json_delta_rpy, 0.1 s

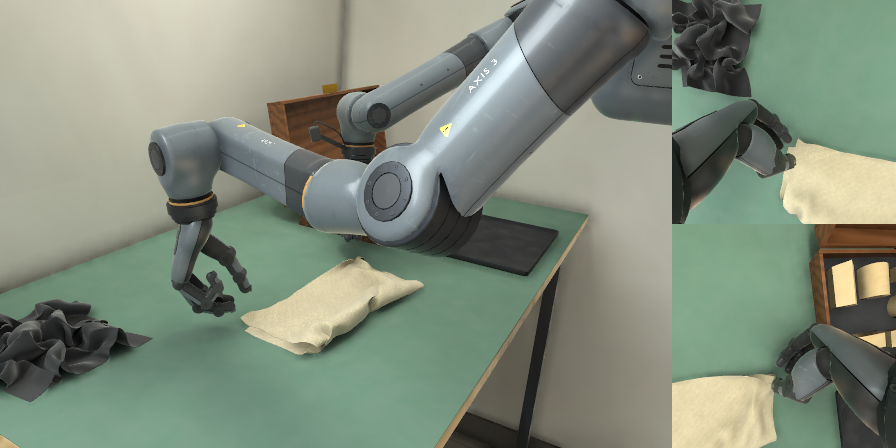R 534 -151 840, -48 49 -73, 50 -53 -68, 16, tips 17 30 123, 25 63 124, 6 63 124, -13 40 67. L 549 172 838, -51 -48 -71, -52 -49 70, 16, tips 17 -30 124, 25 -63 124, 6 -63 125, -13 -40 67. Base. Camera 42 745 1224, 48 -81 -34, -85 -52 4

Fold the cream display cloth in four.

{"right": {"position": {"x": 0.3, "y": 0.0, "z": 4.8}, "rotation": {"roll": -0.7, "pitch": -0.6, "yaw": 0.9}}, "left": {"position": {"x": 0.8, "y": 0.4, "z": 4.7}, "rotation": {"roll": 0.8, "pitch": -0.8, "yaw": -0.8}}}
